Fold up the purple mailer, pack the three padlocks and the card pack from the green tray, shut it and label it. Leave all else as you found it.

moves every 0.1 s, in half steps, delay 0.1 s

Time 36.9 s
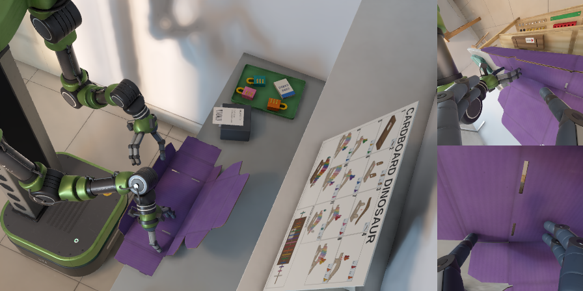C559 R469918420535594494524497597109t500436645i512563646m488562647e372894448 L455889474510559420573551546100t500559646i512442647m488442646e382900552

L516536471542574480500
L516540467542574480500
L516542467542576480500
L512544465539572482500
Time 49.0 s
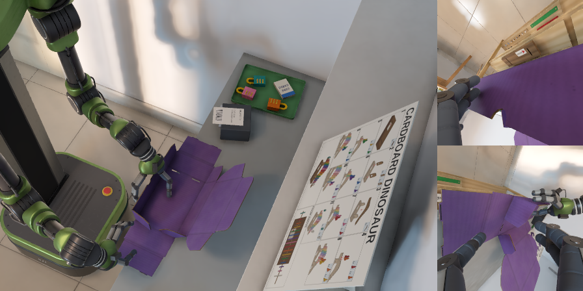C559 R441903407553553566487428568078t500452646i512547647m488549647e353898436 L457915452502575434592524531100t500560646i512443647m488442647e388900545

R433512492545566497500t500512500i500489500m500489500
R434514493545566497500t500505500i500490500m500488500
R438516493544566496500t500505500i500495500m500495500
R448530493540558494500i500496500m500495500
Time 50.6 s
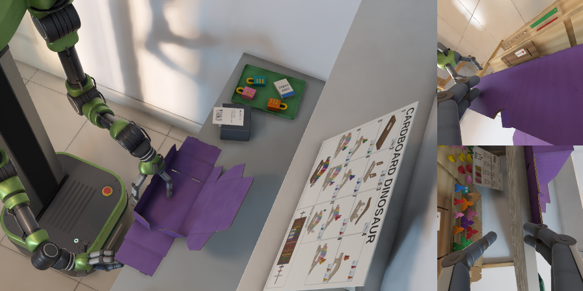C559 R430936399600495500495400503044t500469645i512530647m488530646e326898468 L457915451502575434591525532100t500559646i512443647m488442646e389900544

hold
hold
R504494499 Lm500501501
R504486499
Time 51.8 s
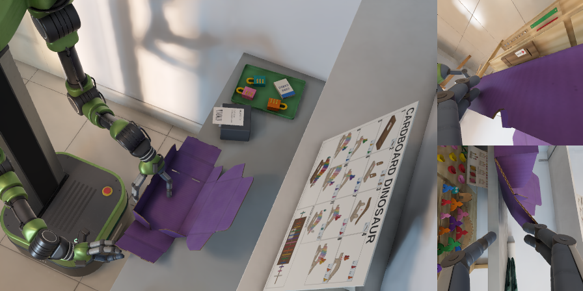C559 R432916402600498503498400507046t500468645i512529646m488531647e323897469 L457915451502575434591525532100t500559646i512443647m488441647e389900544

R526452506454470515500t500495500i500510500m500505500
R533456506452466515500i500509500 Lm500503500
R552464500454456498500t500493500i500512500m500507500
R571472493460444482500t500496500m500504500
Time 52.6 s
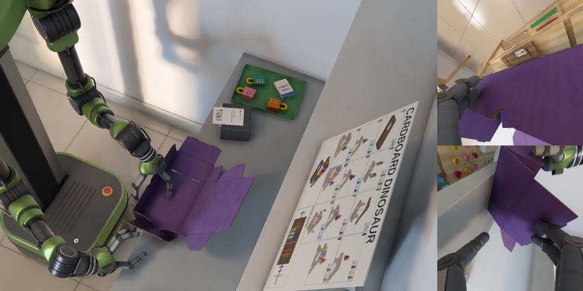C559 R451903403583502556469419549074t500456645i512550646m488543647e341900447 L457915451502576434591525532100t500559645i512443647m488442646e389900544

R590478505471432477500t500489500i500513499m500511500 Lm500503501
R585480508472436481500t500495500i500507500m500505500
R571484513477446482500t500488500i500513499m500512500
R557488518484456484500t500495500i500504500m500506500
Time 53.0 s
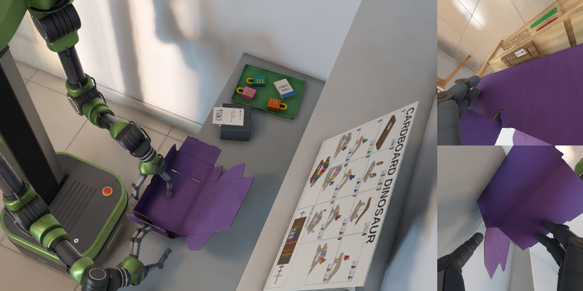C559 R466899404552505585438434542096t500445646i512563646m488554647e362894426 L457915451502576435591525532100t500559645i512443647m488442647e389900544

R547494521491464491500t500488500i500504501m500514499
R542498521494468499500t500494500i500497501m500510499
R535502524500474503500t500493500i500500501m500511499
R526506523502480506500t500499500i500497501m500504499 Lm500504501
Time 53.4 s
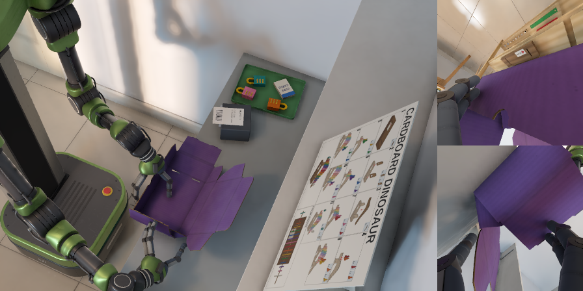C559 R475898409529507595425440527117t500434646i512567646m488569646e379883416 L457915451502576435591525532100t500559645i512443647m488442647e389900544

R519508526506484508500
R513506525505488511500t500504500i500495500m500497500 Lm500504500
R505504524503496518500t500504500i500495500m500493501
R498504521501502526500t500505500i500492500m500488501
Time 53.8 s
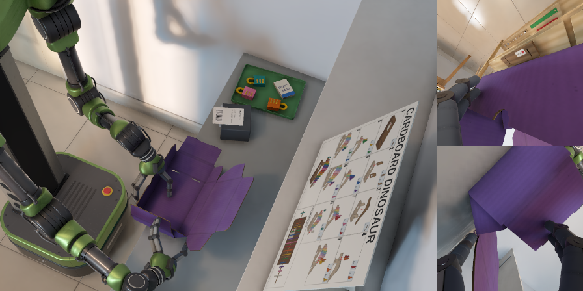C559 R477899413521505598426435519115t500435646i512564647m488570645e384879414 L457915451502576434591525532100t500559645i512443647m488442647e389900544

R491506519500508534500t500498500i500490500m500485501
R490506520501510539500m500486501
R487508519502510540500i500489500m500487501
R488506521501512539500i500495500m500488500
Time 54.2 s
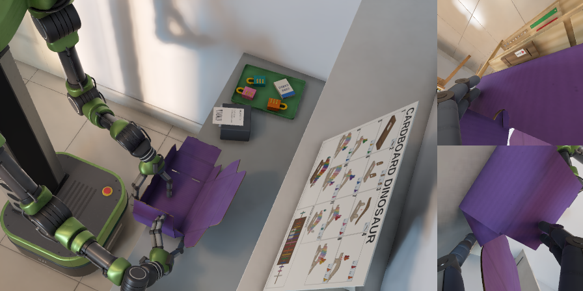C559 R475900416524509597442421522104t500433645i512554647m488556646e383881417 L457915451502576435591525532100t500559645i512443647m488442646e389900544

R491502521492520530500i500495500m500495500
R496498522481528518500i500495500m500495500
R499496523473532510500t500506501i500496500m500496500 Lt500503501
R502496523469534508500t500520503i500487500m500486500
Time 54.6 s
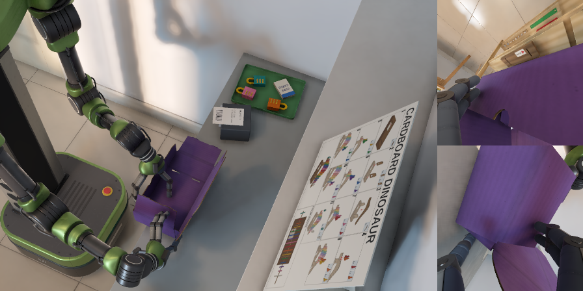C559 R474901420537522590461415537097t500433645i512547646m488547646e377887424 L457915451502576435591525532100t500559645i512443647m488442646e389900544

R503500525464530504500t500534502i500478498m500478498
R505504524456528500500t500536500i500476497m500477497 Lt500503500m500503501
R505510521452526498500t500530497i500474495m500477495
R502514520450524496500t500531491i500476494m500480495
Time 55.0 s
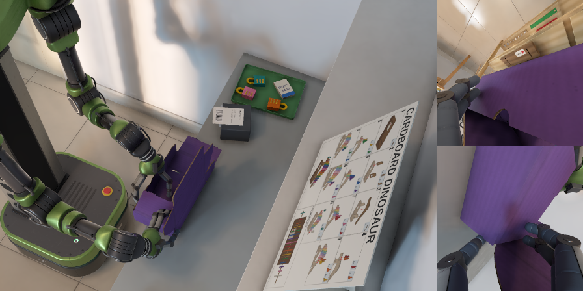C559 R476902422552544573471428563047t500460648i512527644m488522644e370893433 L457915451503576435591525532099t500558646i512443647m488441647e389900544

R500514520452518495500t500529490i500477495m500482496
R498514518452512495500t500517495i500488498m500491499
R498514514452506495500t500500501i500503501m500501500 Lt500506500
R497516512449504494500t500496503i500508502m500503501 Lt500506499m500505501
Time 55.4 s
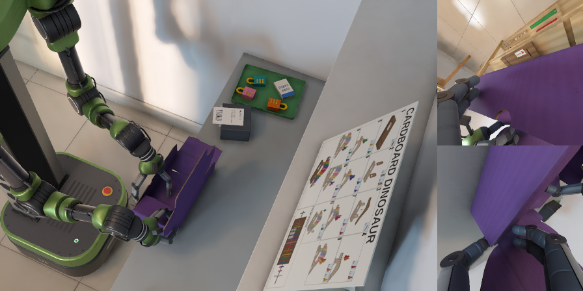C559 R476904424560560553475452584026t500469645i512512642m488512642e365896440 L457915452502576435591525532098t500557646i512443647m488441647e389900544

R495518511449502490500t500495503i500509502m500505501 Lt500507499
R496520508448498486500t500496501i500507501m500506501
R497522507448496483500t500496500i500506500m500506500
R498522504448494483500t500499500i500503500m500502500 Lt500507499
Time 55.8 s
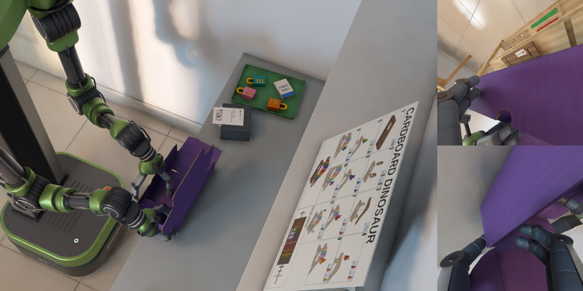C559 R475906425564568534473478594040t500463647i512522644m488517643e360897444 L457915452502575434591525532098t500558646i512443647m488442647e389900544

R497520502457490484500t500501500
R496516498466488487500t500504498i500502502m500505503
R498514497472486488500t500509497i500499502m500502502 Lt500507499
R499514496476486490500t500511497i500497501m500500501 Lm500503500
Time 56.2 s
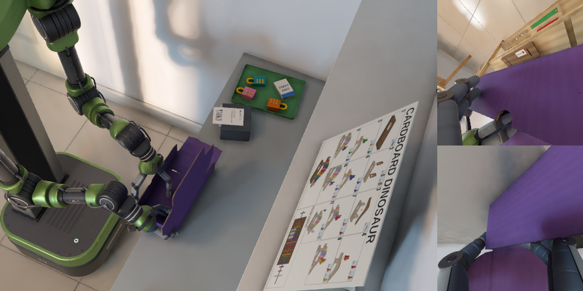C559 R475909425569569521467505594043t500463646i512525644m488521644e352899448 L457915452502575434591525532099t500558645i512443647m488442647e389900544

R501512492t500507499i500499501m500501501
R502510489496500501500t500502500i500505501m500509502 Lt500508499
R502510489500512507500t500498501i500509501m500514502
R499510488504522512500t500501501i500504501m500508501
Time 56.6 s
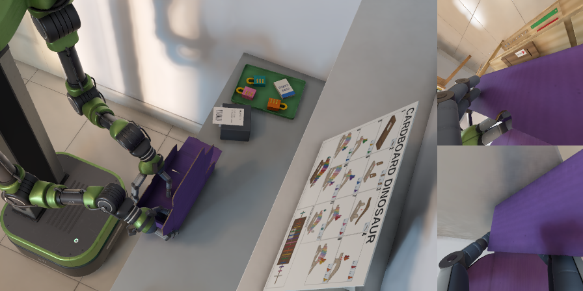C559 R475910423571568519464512592043t500467645i512528646m488525646e349900448 L457915452502575434591525532099t500558645i512443647m488443647e389900544

R497510492503534515500i500502501
R492506496503546518500t500504500i500501500m500495500
R491504501498556521500t500502500
R489504505495560523500t500501500m500491500
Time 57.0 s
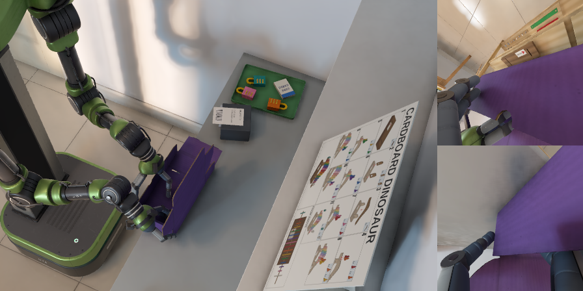C559 R473911422566575501489507599046t500467646i512533647m488528647e354899449 L457915452502575434591525532099t500558645i512443647m488442647e389900544

R491502509492552523500m500494500 Lt500509499
R493502507491542521500m500494500
R498502504493524515500t500507498i500495499m500496498 Lm500502500
R500502500t500519494i500485497m500488496
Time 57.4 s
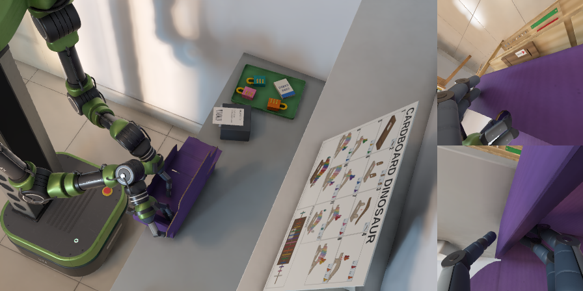C559 R471911423555582482515512598042t500468646i512534647m488521647e362897451 L457915452502575434591525532099t500558645i512443647m488443647e389900544

Rt500529489i500477494m500481492 Lm500502501
Rt500527488i500476493m500482492
Rt500527488i500479494m500485494
Ri500485496m500488496 Lt500509499
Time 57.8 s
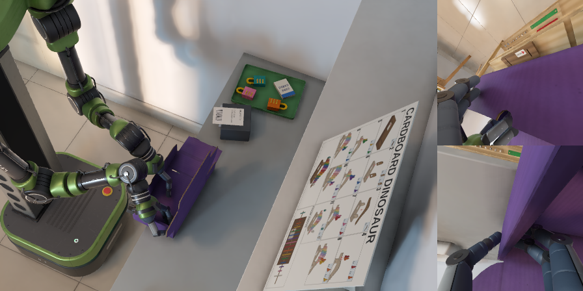C559 R471912422553583480517513598018t500480643i512521644m488508641e364897451 L457915451502576435591525532099t500559646i512443647m488442647e389900544

R502502506500500503500t500524490i500486496m500489497
R501502504497498507500t500523491i500487497m500490497 Lt500510499m500502500
R500502503497494512500t500525490i500487496m500489496
R499502498498482514500t500526488i500485495m500488495
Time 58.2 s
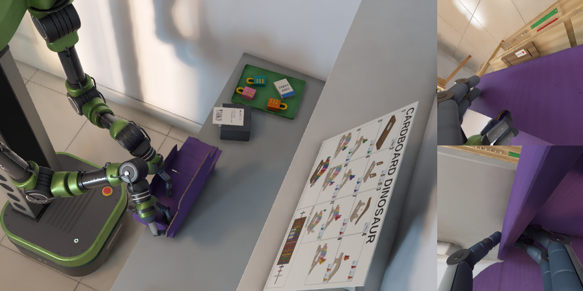C559 R471911422551584480517514598018t500479643i512520645m488508643e365896451 L457915452502576435591525532099t500559646i512443647m488443647e389900544

R498502494501472512500t500527487i500484494
R497502495503476508500m500487494
R498502497507484503500t500526488i500481493 Lt500510498
R499498498515492497500
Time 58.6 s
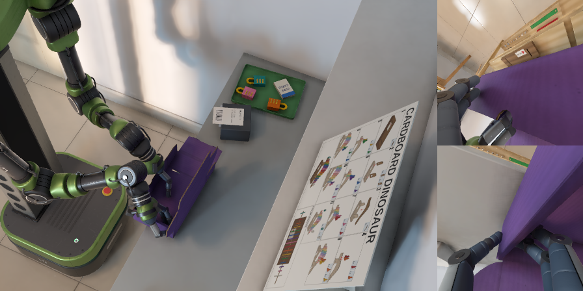C559 R471911421549586488504512599018t500481643i512523646m488508643e365896450 L457915452502576435591525532099t500558646i512443647m488442647e389900544

R497496500521494492500 Lm500501500
R497494500525496490500 Lt500511498
R498492501523496488500t500522489i500480492m500486493
R500492503517496493500t500525488i500479492m500482492
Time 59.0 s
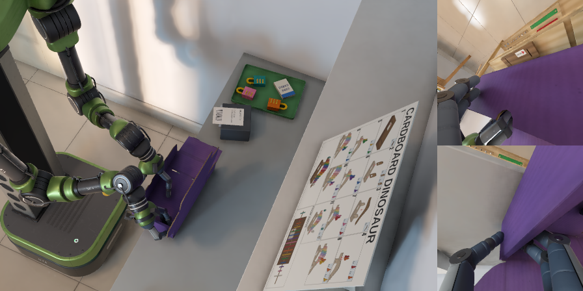C559 R470911421554584500504498600013t500483643i512519645m488508643e362897448 L457915451502576435591525532099t500559646i512443647m488442646e389900544

R500492503
Rt500525488i500484494m500483492
Rt500524488m500483491 Lt500511498
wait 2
R502498506497498500500m500482490 L501492502498506511500
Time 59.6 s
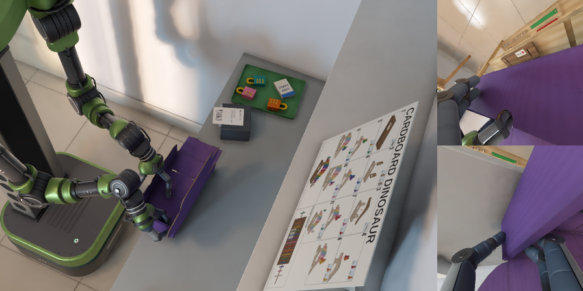C559 R470911420555584503503494600005t500486642i512513644m488504643e362897447 L457915451502576435591525532099t500559646i512443647m488442646e389900544

R502502506493498500500 L505460507500514510500m500501501
L517432507498538504500
L529414506495562496500t500496501
L533418498496580491500t500491501
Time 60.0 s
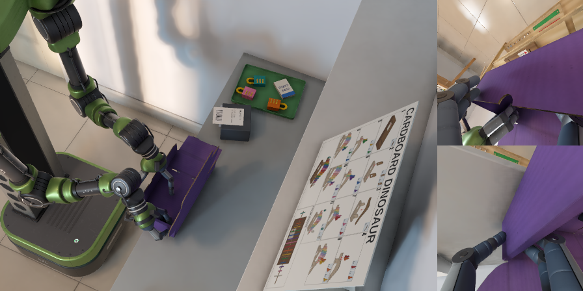C559 R471911421554584501503497600005t500487642i512513644m488505643e362897448 L458910452494576435593527524109t500569644i512443647m488442647e392899541

L533426488496584488500m500500499
Rt500523489i500487495m500481489 L525444463496578488500
L515462438496570488500
L499482420497560490500m500499500
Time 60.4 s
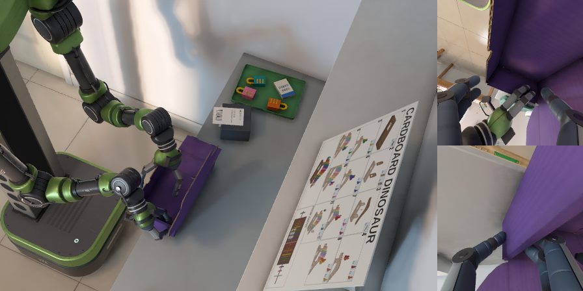C559 R471911421554584501503497600005t500487642i512513644m488505643e362897448 L463896450468576443595521476100t500560645i512443647m488443647e407895532

L491494418497548492500t500499500
Rm500480488 L489500444499528496500
hold
L497500495
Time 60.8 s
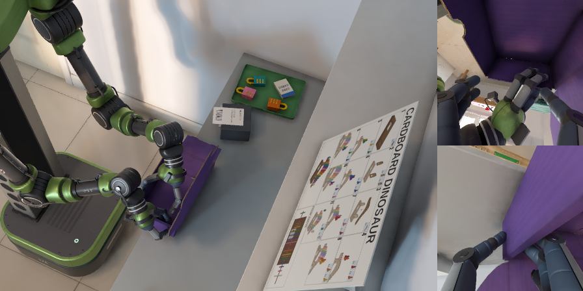C559 R471911421555584501503497600005t500487643i512514644m488505643e362897448 L462894436455577455583517446100t500559645i512443647m488442647e416889521

hold
R498498501 L497498500500500500500
L491504484
Rt500522489i500487495m500479487 L482508464500502500500
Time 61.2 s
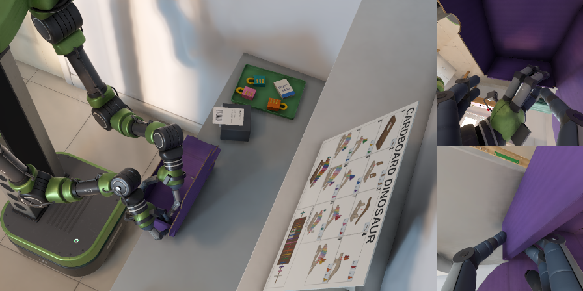C559 R471911421554584501503497600005t500487643i512514644m488505643e362897448 L462894436455577455583516446100t500559645i512443647m488442647e416889521

L480510462
hold
Rt500521490i500488496
R500498503t500515494i500493498m500483490
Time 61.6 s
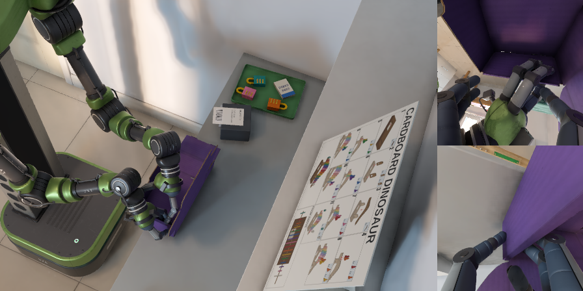C559 R471911421554584501502497600005t500487643i512513644m488505643e362897448 L459896430455577456582516445100t500559645i512443647m488442647e415888519

Rt500514495i500494499m500484491
hold
Ri500494498
Rt500516493i500492497m500482490 L497498502
R497498502 L496498505
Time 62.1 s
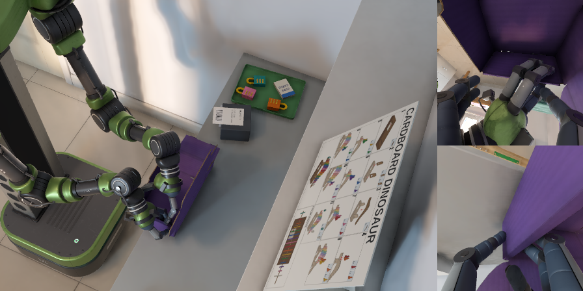C559 R471911421554584501502497600006t500487644i512514645m488505644e362897448 L459896430455577456582516445100t500559645i512443647m488442647e415888519

hold
hold
R497498502
hold
hold
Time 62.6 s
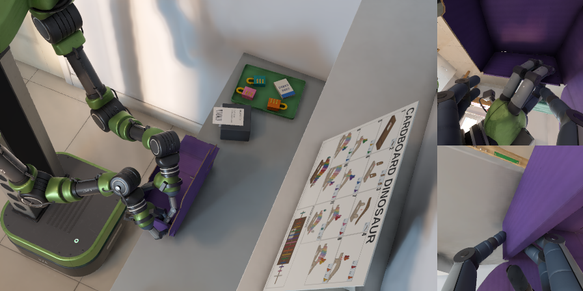C559 R470911421554584501502497600006t500487644i512514645m488505644e361897448 L459896430455577456582516445100t500559645i512443647m488442647e415888519

Rt500515494i500494498 L500508500
Rt500513496i500496499m500483491 L500516500
Rt500511496i500497499m500484491 L499522498
Rt500510497i500498500m500485492 L499522498
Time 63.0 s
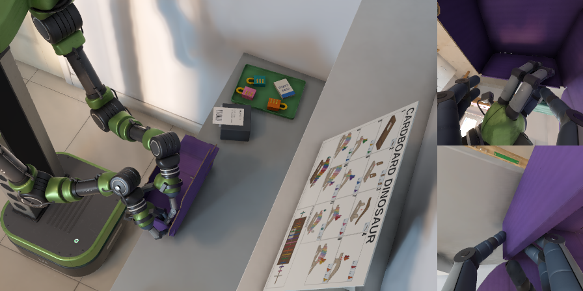C559 R470911421554584501502497600006t500487644i512514645m488506644e361897448 L459898430455577456582517445100t500559645i512443647m488442647e415888520

Rt500508497i500499500m500487493 L497524500
L496532498t500501501
L496536498
Rt500510496i500498499 L494540499
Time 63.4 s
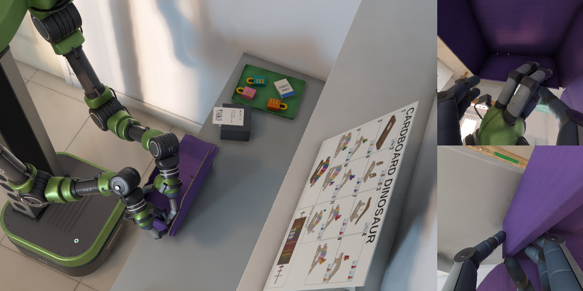C559 R470911421554584501502498600007t500486645i512515646m488505644e361897448 L460899430457577453583512445097t500557645i512443647m488442647e414889521

L494540499t500504501
hold
Lt500506500
L494538502
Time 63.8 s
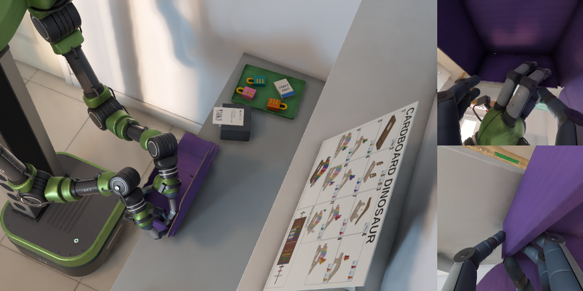C559 R470911421555584501503498600007t500485645i512514645m488505644e362897448 L460899429459577451583509445096t500556646i512443647m488442647e413890521

Lt500507500
Rt500510497i500499500m500489494 Lt500508500
hold
Rt500507497m500491495 L496536501t500508499
Rt500503499i500499500m500497499 L495524506512496513500t500508499
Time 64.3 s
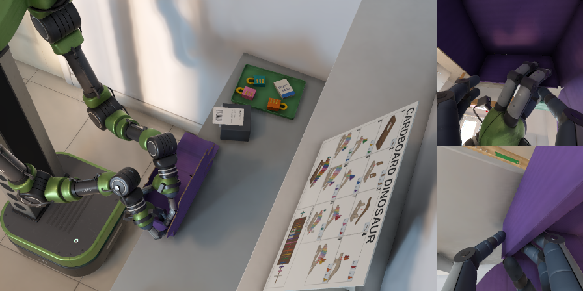C559 R470910421555584501503498600007t500485645i512514646m488505644e362897448 L459899429460577451583508445097t500557646i512443647m488442647e412890522

Rt500500499i500501500m500501500 L493508510512494513500t500509499
Rt500499500i500502500m500502500 L494490512t500508499
Rt500500499i500500499m500499499 L499474513
Rt500499500i500501499m500500499 L515464538t500503499
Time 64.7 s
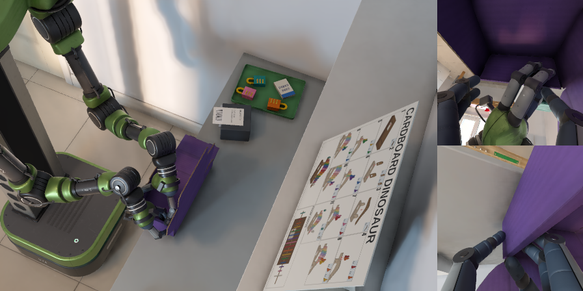C559 R470911421555584501502497600010t500484645i512516646m488507645e362897448 L458899431459577452584511447103t500563645i512443647m488442647e412891522

Rt500496500i500504500m500503500 L525458566505496507500t500504500i500493500m500494500
Rt500488501i500510501m500517501 L527468586503482505500t500502500i500492500m500493500
R496494505498500501500t500490501m500518502 L520476589503464508500t500500501m500494500
R489468513491500504500t500494501i500505501m500513502 L509482585503442510500
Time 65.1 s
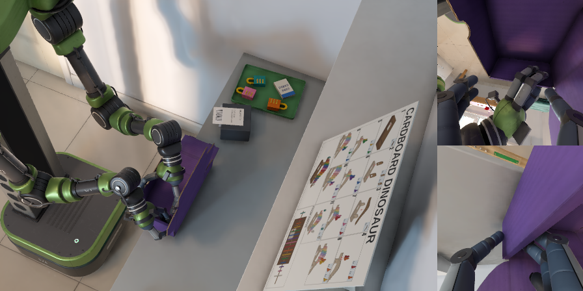C559 R470910421555584501502497600019t500479645i512520646m488512645e361897448 L462893440458577452586516451113t500568645i512437647m488437647e414890524

R480440524483498510500t500497500i500504500m500507501 L501486580502426513500
R476426539478498511500t500490500i500511500m500512500 L495488580503416515500
R480428554481498511500t500496500i500504500m500505500 L494490578503416515500t500504500i500495500m500495500
R484446573490496507500t500491500i500510500m500510500 L493490579504422512500t500509500i500491500m500491500
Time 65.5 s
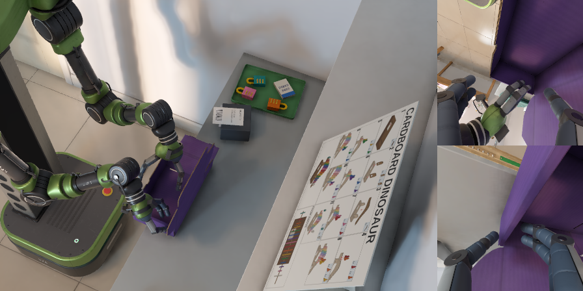C559 R468902425551586494501506600040t500471646i512528646m488528646e364897450 L464890455475575439597523490115t500567646i512435647m488435647e406895533

R487464585502490503500t500485500i500515500m500515500 L493494583503434510500
R483482586520476498500t500477500i500523500m500523500 L494496591502456506500t500504500
R475492579535460494500i500519500m500519500 L492498599
R468498572545450495500 L490500603
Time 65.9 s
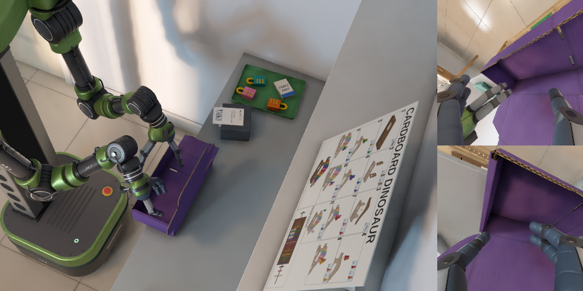C559 R465895441549587501492504600081t500450646i512548647m488548647e364897453 L464888472498575434590530532126t500575646i512426647m488426647e396899542

R466500569547446493500 L490502603
R467504568547446493500t500498500 L487508595
R470514561545450495500t500499500 L481512583504498499500
R479534542532466497500 L474518560512490496500
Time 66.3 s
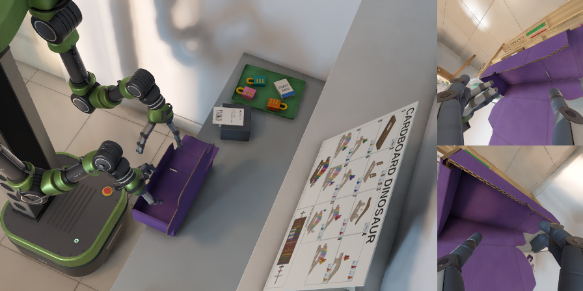C559 R460895453547581536464480591094t500444646i512555647m488555647e358898451 L462889488499575434590530532126t500575646i512426647m488426647e390900548

R487556524518482497500 L469522539523480494500
R493574510 L465528520529474489500
R495580503i500499500m500499500 L460530509531472488500
R498572501t500501500 L456534504531470488500
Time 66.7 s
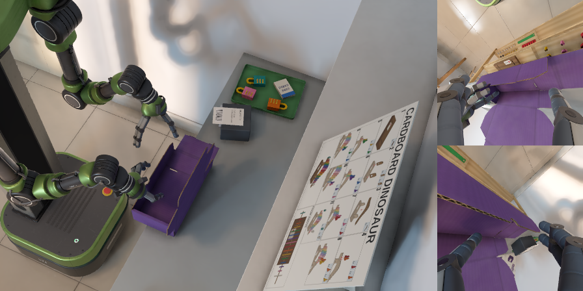C559 R457903459541574554450469581095t500444646i512555647m488555647e351899450 L458893497508582443587523544126t500575646i512426647m488426647e381900552

R500560500500502500500 L459532505529472489500
R500546500 L472524503521482492500
R499534498
R497526500500502503500t500499500
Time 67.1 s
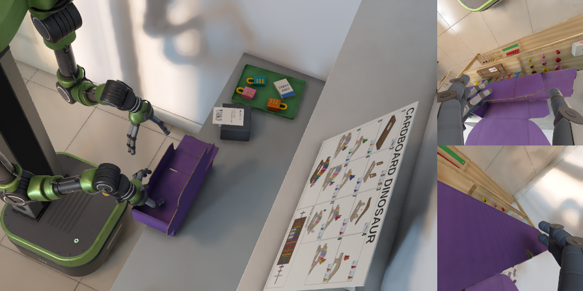C559 R457914459542573554450469581092t500446646i512555647m488555647e345900450 L451899498523589461579507561126t500575646i512426647m488426647e376900558

R497524502t500497500 L500500500
Rt500495500
R495522503505500507500
Rt500494500
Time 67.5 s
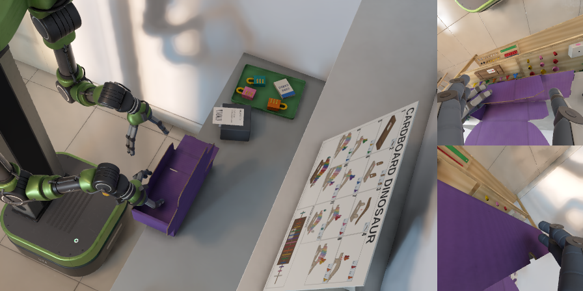C559 R457915459544574552450472582090t500448645i512555647m488555647e344900450 L451899499523590462579506561126t500575646i512426647m488426647e376900558

Rt500493500
Rt500492500
R497520502
Rt500491500 L502500499
L503500498
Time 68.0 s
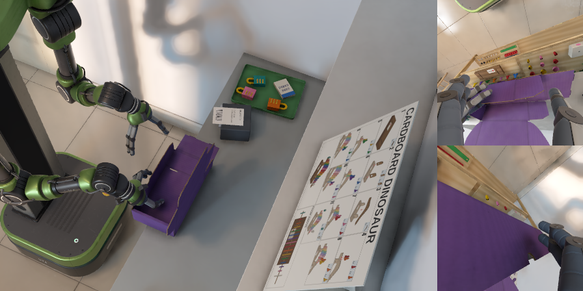C559 R457915459544573552450473582091t500447646i512555647m488555647e344900450 L451899499523590462579506561126t500575646i512426647m488426647e376900558

Rt500490499
hold
Rt500489499
hold
Rt500489498
Rt500488498 L499512488
L496532474500498500500
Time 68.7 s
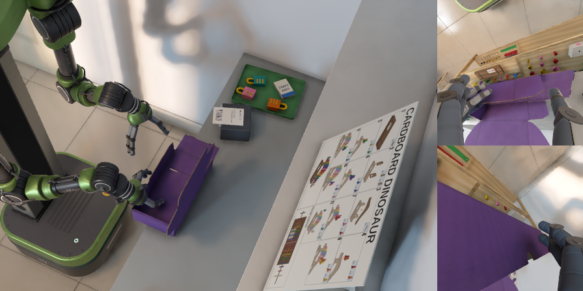C559 R457915459544573552450473582091t500446646i512555647m488555647e344900451 L451899499523590462579506561126t500575646i512426647m488426647e377900558

Rt500488498 L493548459
Rt500487498 L489556451
L503544459498504504500
L525522477497510510500
